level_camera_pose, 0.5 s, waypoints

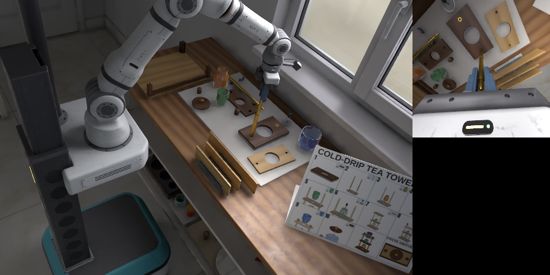R 310 873 1087, 0 100 0, 7 0 -100, 12. Base. Camera 1884, 8 71 69, 99 -11 0
R577718522500600500507500400012 B500500500

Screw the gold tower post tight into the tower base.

R577718522500600500448500415000
